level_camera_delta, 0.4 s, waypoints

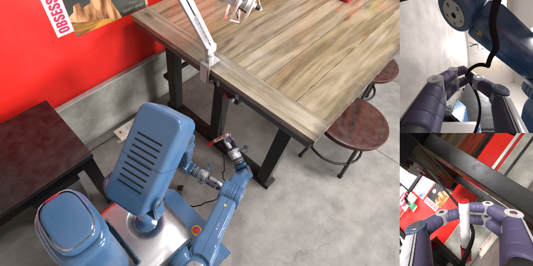R 174 1149 822, -44 -38 82, 36 76 54, 11, tips 0 -17 131, 12 11 130, -12 10 130. L 162 1244 551, 86 8 -50, -2 -98 -19, 0, tips 0 9 146, 12 -6 147, -12 -3 147. Camera 1491, 3 81 58, 100 -3 0

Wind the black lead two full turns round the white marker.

R509501521500507482489t500524483i500482489m500483490 L491417517489508514501t500461470i500532479m500531478
